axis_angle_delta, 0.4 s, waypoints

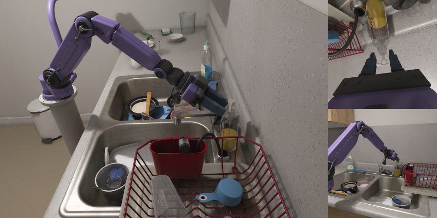R 689 -303 313, 81 -29 -50, 34 94 0, 37. Camera 572 -930 756, -8 81 -57, 100 4 -9

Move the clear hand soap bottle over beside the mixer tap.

position: 2.9 -1.1 -1.9; rotation: 0.51 0.70 -0.51 0.1; gripper: 4.9
